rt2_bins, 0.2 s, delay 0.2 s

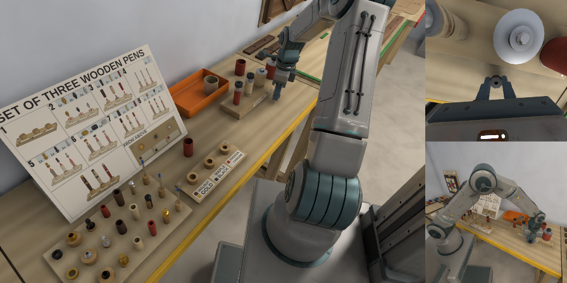R 140 -547 890, 0 0 -100, -14 -99 0, 25. Base. Camera 217 312 1495, 12 -67 -73, -97 -23 5

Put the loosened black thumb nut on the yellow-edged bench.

0 128 128 126 128 128 127 255 128 128 128
